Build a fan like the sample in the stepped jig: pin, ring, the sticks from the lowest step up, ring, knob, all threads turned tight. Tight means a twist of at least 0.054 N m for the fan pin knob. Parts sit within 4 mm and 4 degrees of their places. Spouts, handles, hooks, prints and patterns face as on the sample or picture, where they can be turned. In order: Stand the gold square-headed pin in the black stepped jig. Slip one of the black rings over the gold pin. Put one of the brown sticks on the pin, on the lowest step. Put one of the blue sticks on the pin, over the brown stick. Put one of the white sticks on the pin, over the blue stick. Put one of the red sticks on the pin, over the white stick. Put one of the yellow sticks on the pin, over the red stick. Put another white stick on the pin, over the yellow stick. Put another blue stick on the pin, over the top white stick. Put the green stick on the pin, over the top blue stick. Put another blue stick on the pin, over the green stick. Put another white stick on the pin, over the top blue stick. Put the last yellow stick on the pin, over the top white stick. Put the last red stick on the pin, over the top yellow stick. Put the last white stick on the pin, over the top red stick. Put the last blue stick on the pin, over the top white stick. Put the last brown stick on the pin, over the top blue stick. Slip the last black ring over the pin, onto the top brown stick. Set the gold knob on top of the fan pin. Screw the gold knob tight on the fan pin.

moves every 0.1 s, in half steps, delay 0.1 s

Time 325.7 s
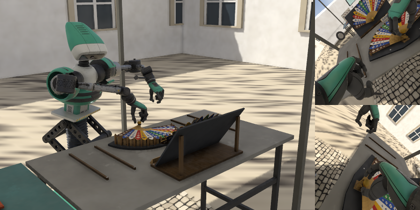C516 R470668746499600499574501567033t515523624i524571625m506571625r490540566l479539560e384601684 L492660804500600500435500576017t517476607i517431608m507457574r490460566l479461560e454617906

R499500496502410499500
R499500498502400499500
R500500500501394498500e567532532
R502500499499392498500
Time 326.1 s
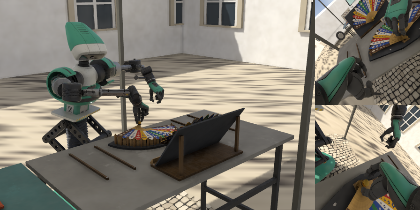C516 R469668745500600500515500599033t515523624i524571625m506571625r490540566l479539560e394610687 L492660804500600500435500576017t517476607i517431608m507457574r490460566l479461560e454617906

R502498499499392498500
R499500498500392500500e581508563
R499500498498392501500
R501500498498398499500
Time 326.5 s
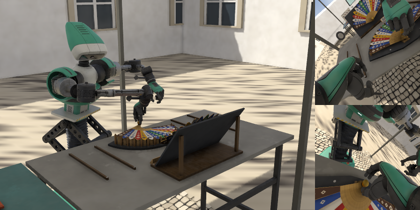C516 R469668745500600501443499582033t515523624i524571625m506571625r490540566l479539560e410613699 L492660804500600500435500576017t517476607i517431608m507457574r490460566l479461560e454617906

R502502499498418501500e551496557
R502500499498442501500
R501498498496470499500
R499498498498490499500
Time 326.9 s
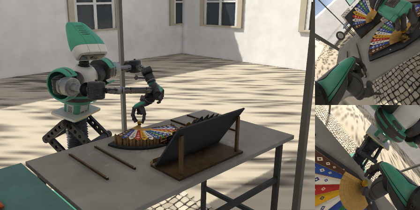C516 R470668745500600501413500550033t515523624i524571625m506571625r490540566l479539560e417612707 L492660804500600500435500576017t517476607i517431608m507457574r490460566l479461560e454617906

hold
hold
hold
R500502500i500499500m500499500
Rt500504500i500495500m500495500
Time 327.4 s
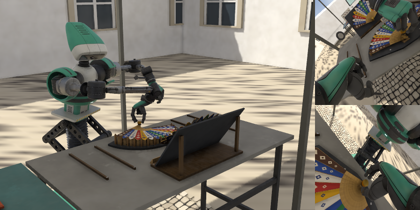C516 R470668745500600500413500550033t515523624i524570625m506571625r490540566l479539560e417612707 L492660804500600500435500576017t517476607i517431608m507457574r490460566l479461560e454617906

R500502500
Rt500504500i500495500m500495500
Rt500503500i500495500m500495500
Rt500503500m500495500
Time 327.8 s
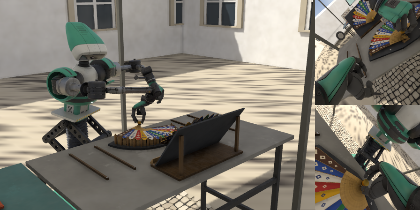C516 R470668745500600500413500550022t515528624i524564625m506564626r490540566l479539560e417612707 L492660804500600500435500576017t517476607i517431608m507457574r490460566l479461560e454617906

Rt500503500i500497500m500497500
R498500501500502500500t500504500
R498500501500516500500t500505499i500497499m500496498
R500500500500532500500t501513496i499493498m500492497r500500497l500500497
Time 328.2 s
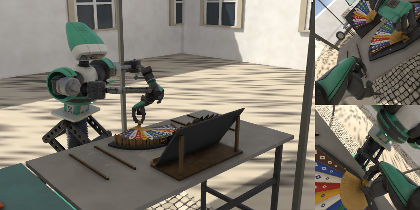C516 R470668745500600500415500553018t515529624i524562625m506562626r490540566l479539560e417613707 L492660804500600500435500576017t517476607i517431608m507457574r490460566l479461560e454617906

R500500500500554500500t502521493i498490497m499489495
R498498501500570500500t502519494l501500497e461498455
R496498501500576500500t502519494i498490497m499489496r500500497l501501498
R498498501500578500500l501501498
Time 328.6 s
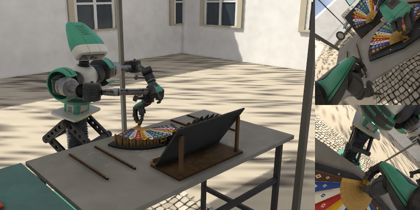C516 R470669745500600499446501584014t516531624i523560625m505561625r490540562l479540556e409613699 L492660804500600500435500576017t517476607i517431608m507457574r490460566l479461560e454617906

R498500501502578499500t501516495i499491497m500490496r500500497l500500498e443494451
R498498501502578499500t500514496i499493498m501492497r500500497l500500498
R498498501500578500500t500511496i499495498m501494497l500500498
R499498502500578500500t500509498i499496499m500495498r499501497l500501498
